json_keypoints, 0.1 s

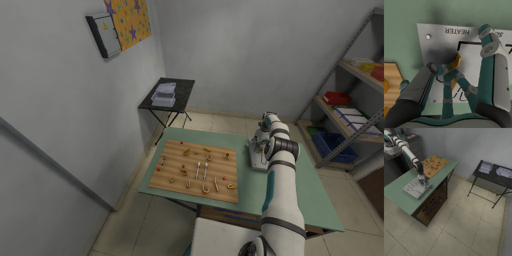R 777 -157 892, -3 -4 -100, -75 -66 5, 1, tips 0 -7 145, 89 -29 145, 5 7 147, -6 7 146, -100 -33 140. Base. Head 11 44. Camera 25 202 1714, 70 14 -70, 20 -98 0
{"arm": {"points": [781.3, -151.5, 1011.9, 785.1, -149.8, 891.5, 769.4, -163.5, 892.6], "thumb": [0.0, -7.2, 145.4], "index": [89.4, -29.2, 145.0], "middle": [5.4, 7.0, 146.9], "ring": [-6.3, 6.8, 146.2], "little": [-100.1, -32.7, 139.9]}, "base": [0.0, 0.0, 0.000], "head": [0.198, 0.771]}

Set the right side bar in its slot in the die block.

{"arm": {"points": [780.7, -151.8, 1005.7, 786.4, -148.6, 885.2, 767.2, -165.3, 886.6], "thumb": [0.0, 11.7, 131.8], "index": [89.9, -29.5, 144.6], "middle": [-6.2, -9.0, 133.4], "ring": [4.8, -9.0, 134.1], "little": [-100.0, -32.4, 140.2]}}
